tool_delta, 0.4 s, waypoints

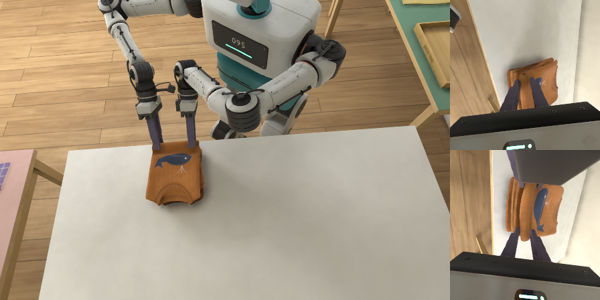R -294 909 457, 6 78 -62, -2 -62 -78, 30. L -169 909 461, -3 78 -62, 5 -62 -78, 29. Base. Camera 1006, -5 90 42, 100 5 0

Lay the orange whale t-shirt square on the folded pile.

R501496479506500500506 L499496480506500500505 B500500500
